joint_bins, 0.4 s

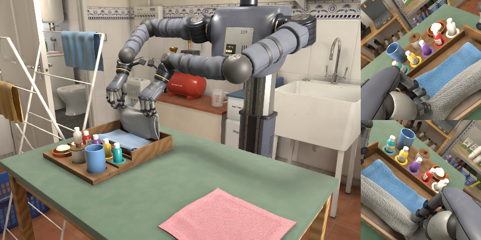R joints 63 93 -85 121 69 -40 32, 412 -384 149, -13 10 -99, 99 11 -12, 0, tips 11 57 117, 21 52 126, 4 68 127, -12 64 122, -28 68 109. L joints 71 -10 -92 88 40 -86 94, 422 -213 149, -12 -10 -99, -99 13 11, 0, tips 18 -39 124, 22 -55 127, 5 -53 126, -13 -47 122, -28 -49 109. Torso joints 810. Base. Camera 1237 634 507, -73 -61 -32, -64 77 -1

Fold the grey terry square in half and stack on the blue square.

127 118 127 117 132 126 125 0 128 128 128 128 128 128 128 128 128 128 128 128 128 128 128 124 129 129 117 131 136 120 0 128 128 128 128 128 128 128 128 128 128 128 128 128 128 128 127 128 128 128
